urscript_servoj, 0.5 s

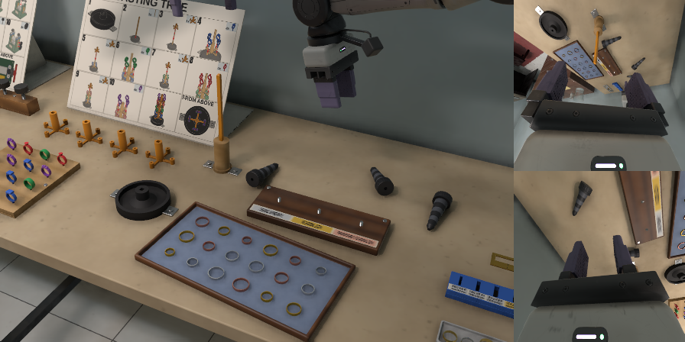R joints 25 48 -82 114 32 -89 1, 249 -261 195, -9 -29 -95, -95 32 -1, 42. L joints 23 20 -62 118 46 -102 117, 278 14 319, -20 -18 -96, 67 -74 0, 94. Torso joints 726. Base. Camera -669 -430 670, 77 27 -57, 34 -94 0
servoj([0.4277, 0.8425, -1.4264, 1.9872, 0.5600, -1.5526, 0.0196]) # right
rq_move(140) # right
servoj([0.4026, 0.3564, -1.0876, 2.0647, 0.8067, -1.7796, 2.0440]) # left
rq_move(0) # left
set_torso([0.726])
set_base([0.000, 0.000, 0.0000])

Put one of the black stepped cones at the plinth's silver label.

servoj([0.4261, 0.8392, -1.4746, 1.9822, 0.5150, -1.5577, -0.0510]) # right
rq_move(146) # right
set_base([0.000, 0.000, -0.0002])
